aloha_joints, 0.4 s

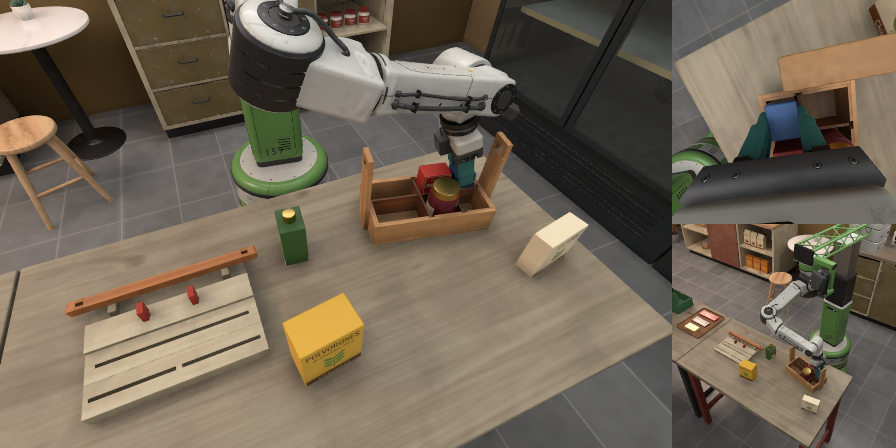R joints 7 79 -109 104 -111 59 18, 605 356 79, 2 28 -96, 100 -6 0, 38. Torso joints 500. Base. Camera 1107 -31 571, -64 15 -75, 23 97 -1
[0.115, 1.376, -1.906, 1.823, -1.940, 1.033, 0.306, 0.41, 0.500, 0.000, 0.000, 0.000]

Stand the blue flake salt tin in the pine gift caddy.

[0.114, 1.374, -1.908, 1.821, -1.942, 1.032, 0.307, 0.52, 0.499, 0.000, 0.000, 0.000]
